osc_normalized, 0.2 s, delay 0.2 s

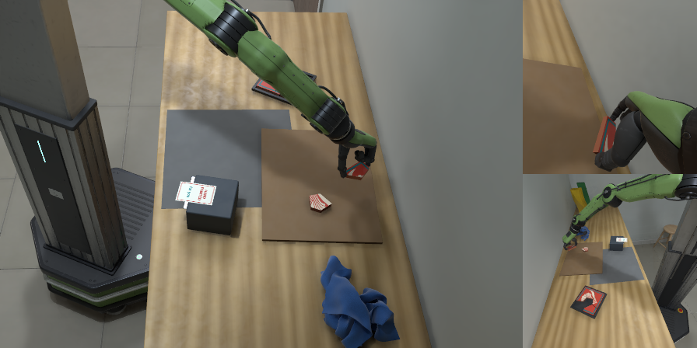R 51 -815 92, -20 -21 -96, 81 -58 -4, 42, tips 15 8 124, 15 86 125, 6 44 68, -10 41 61. Base. Camera -972 -904 1231, 61 20 -77, 38 -92 6

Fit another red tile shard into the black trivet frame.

[0.001, 0.009, 0.003, 0.013, 0.001, 0.007, 0.43, 0.000, 0.000, 0.000, 0.000, 0.000, 0.000, 0.000, 0.000, 0.000, 0.000, 0.000, 0.000, 0.000, 0.000, 0.000]
